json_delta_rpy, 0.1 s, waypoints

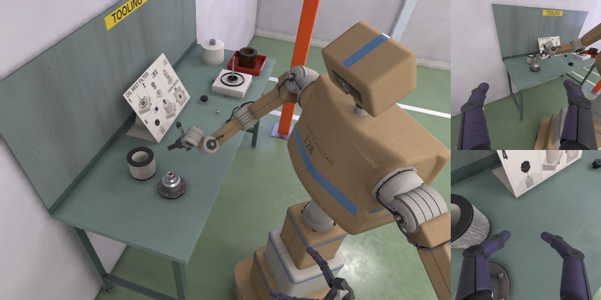R 430 -526 974, 13 -64 -76, -98 -20 0, 52, tips 0 -35 146, 0 34 146. L 325 277 1260, 40 -87 -28, -90 -43 6, 126, tips 0 75 146, 0 -74 147. Base. Camera 623 540 2032, -26 -65 -71, -94 34 3

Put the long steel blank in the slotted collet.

{"right": {"position": {"x": -33.3, "y": -47.4, "z": -9.5}, "rotation": {"roll": 0.3, "pitch": 0.0, "yaw": 1.0}, "thumb": {"thumb_x": 0.0, "thumb_y": -0.2, "thumb_z": 0.1}, "index": {"index_x": 0.0, "index_y": 0.4, "index_z": 0.1}}, "left": {"position": {"x": 0.4, "y": 0.5, "z": -0.1}, "rotation": {"roll": 0.1, "pitch": -0.1, "yaw": 0.0}}, "base": {"forward": 0.2, "left": 0.3, "turn_left": 0.0}}
